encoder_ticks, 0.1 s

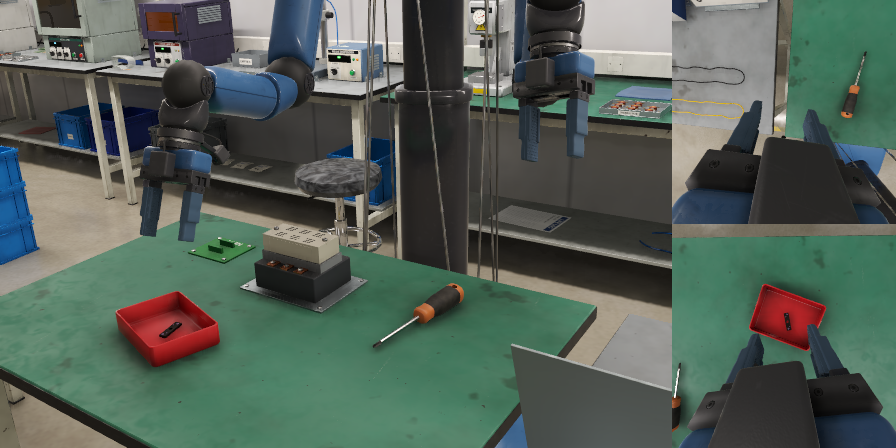R joints 13 18 89 0 -82 0, 624 -339 165, 42 -10 -90, -22 -97 0, 60. L joints 0 18 112 0 -105 -34, 587 216 282, 42 0 -91, -51 -83 -23, 56. Torso joints 830. Base. Camera 1568 141 560, -91 -21 -36, -20 98 -5
2192,2254,3057,2047,1119,2050,60,2049,2249,3325,2050,852,1662,56,830,0,0,2048

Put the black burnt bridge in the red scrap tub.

done
